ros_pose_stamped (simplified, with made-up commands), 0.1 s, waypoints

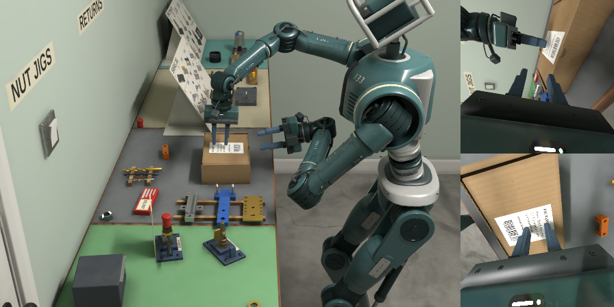R 548 -57 99, 6 0 -100, 99 13 6, 28. L 404 -27 123, 98 12 -18, -18 -3 -98, 40. Base. Camera 265 1689 985, 13 -88 -47, -99 -13 -2
right_pose: {position: {x: 0.5478, y: -0.0575, z: 0.0987}, orientation: {x: 0.661, y: 0.750, z: 0.022, w: 0.023}}
right_gripper: {position: 0.0284}
left_pose: {position: {x: 0.4044, y: -0.0267, z: 0.1232}, orientation: {x: -0.579, y: 0.507, z: -0.425, w: 0.477}}
left_gripper: {position: 0.0404}
base: {forward: 0.0000, left: 0.0000, turn_left: 0.000}

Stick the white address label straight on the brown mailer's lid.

right_pose: {position: {x: 0.5224, y: -0.0620, z: 0.0966}, orientation: {x: 0.661, y: 0.750, z: 0.003, w: 0.008}}
left_pose: {position: {x: 0.3959, y: 0.0133, z: 0.1367}, orientation: {x: -0.576, y: 0.505, z: -0.428, w: 0.479}}
left_gripper: {position: 0.0504}
base: {forward: -0.0004, left: 0.0003, turn_left: 0.000}
